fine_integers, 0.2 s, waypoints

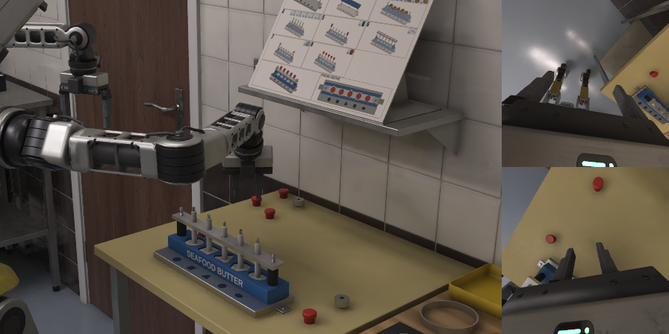R 405 -488 126, 30 15 -94, 44 -90 0, 40. L 401 -48 248, 0 0 -100, 0 -100 0, 110. Base. Camera -1106 -1205 757, 86 40 -32, 43 -90 0
40524,-48754,12592,-29460,-6806,-5092,3975,40071,-4825,24824,31411,29,22,11000,0,0,0

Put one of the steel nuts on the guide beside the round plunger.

44244,-48772,10738,-29784,-4734,-6212,4063,40090,-4819,24812,31409,32,9,11000,-31,1,-2
